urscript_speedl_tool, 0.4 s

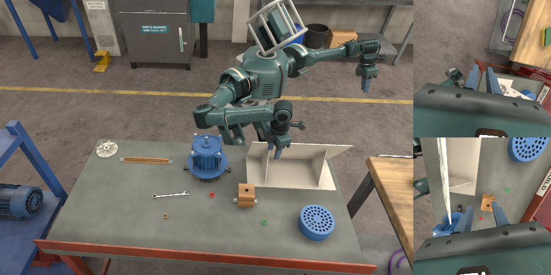R 256 789 730, 0 100 1, 31 1 -95, 42. L 765 751 1112, 21 96 -18, -7 -17 -98, 19. Base. Camera 1839, -1 69 72, 100 1 0

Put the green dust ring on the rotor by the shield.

speedl(in_tool([-0.101, 0.192, 0.106, 0.00, -0.02, 0.01]), a=5) # right
rq_move(158) # right
speedl(in_tool([0.000, 0.000, 0.000, 0.00, 0.00, 0.00]), a=5) # left
rq_move(211) # left
set_base([0.000, 0.000, 0.000])
